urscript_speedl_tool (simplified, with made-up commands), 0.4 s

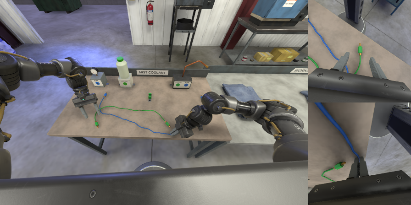R 108 590 219, -50 86 -9, 18 0 -98, 4. L -374 542 321, 20 84 -51, -93 0 -36, 60. Camera 606, 0 80 61, 100 0 0

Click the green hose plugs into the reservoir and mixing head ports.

right: speedl(in_tool([0.000, 0.000, -0.020, 0.00, 0.00, 0.00]), a=5)
right: rq_move(216)
left: speedl(in_tool([0.000, 0.000, 0.000, 0.00, 0.00, 0.00]), a=5)
left: rq_move(115)
